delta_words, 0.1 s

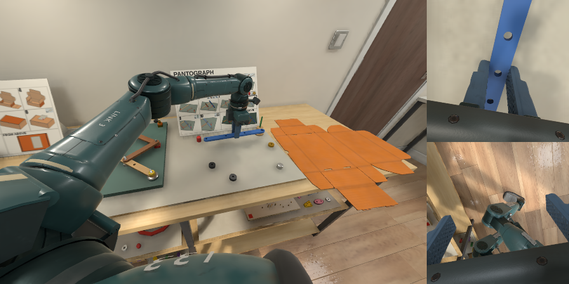R 482 315 -58, 0 100 0, 17 0 -99, 110. L 96 359 508, 0 100 1, 25 1 -97, 22. Base. Camera 427, 0 63 78, 100 0 0

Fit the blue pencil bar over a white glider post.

R up 1 L left 41 up 29 near 9 ccw 4 close 10 B500500500
